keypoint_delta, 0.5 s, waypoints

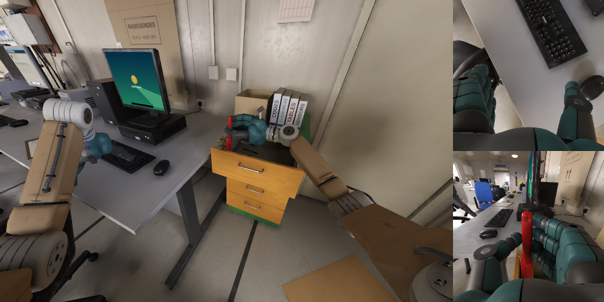R 25 317 679, -88 10 47, 47 -2 88, 16, tips 0 -25 179, 43 17 183, 14 17 183, -14 17 183, -43 17 183. L -495 374 470, -33 89 33, 79 7 61, 156, tips 0 97 180, 43 -93 183, 14 -93 183, -14 -93 183, -43 -93 183. Head -20 33. Camera 514, 0 55 83, 100 0 0

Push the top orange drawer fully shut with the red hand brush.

R468499430506499513492500486t500522492i500490497m500489496r500489496l500489496 L500500499499499501499500501
